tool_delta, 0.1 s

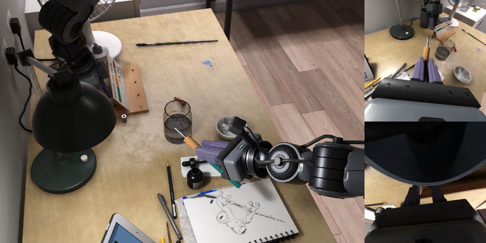R -219 748 828, 30 95 5, -17 0 99, 30. L 40 654 561, -69 46 56, 63 1 78, 12. Base. Camera 799, -1 71 70, 100 1 0

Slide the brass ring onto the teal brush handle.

R500499516500500500500 L500500500500500500488 B500500500
